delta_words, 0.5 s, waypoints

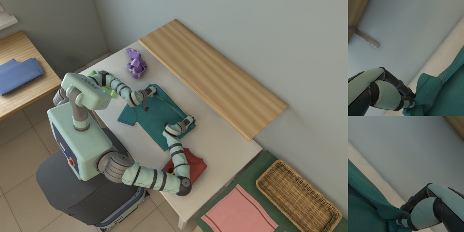R 110 1239 699, 38 86 33, 65 -50 57, 0, tips 12 32 105, 18 39 105, 3 39 106. L -109 1204 880, 21 89 40, -64 43 -64, 0, tips 11 -35 105, 18 -43 106, 3 -39 105. Base. Camera 1276, 0 86 51, 100 0 0

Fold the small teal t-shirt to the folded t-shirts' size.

R left 7 down 8 near 5 tipaway 5 tipright 5t506538477i497478486m502487491 L left 21 down 34 near 17 cw 1 tipright 9t507462477i496527485m501512492 B500500500
